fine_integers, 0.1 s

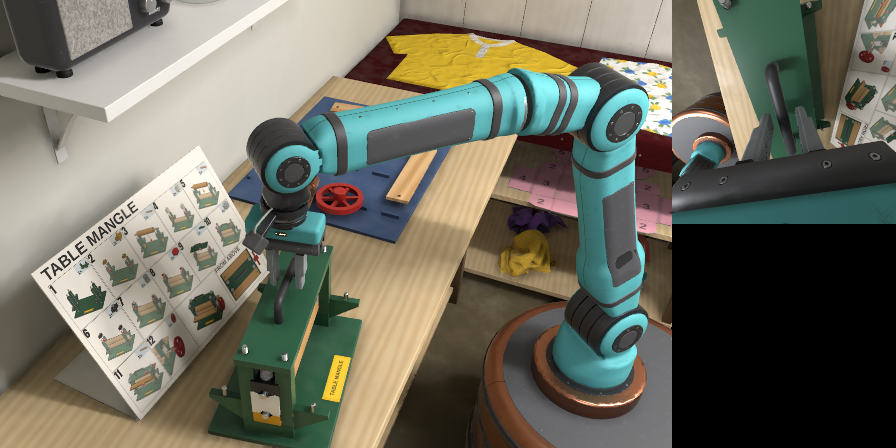R 617 496 229, 0 0 -100, 99 12 0, 30. Base. Camera 299 1205 934, 25 -75 -61, -94 -33 1
61734,49591,22928,20832,23506,86,2959,0,0,0

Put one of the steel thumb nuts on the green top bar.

61729,49553,23764,20832,23506,81,2959,-6,-14,1
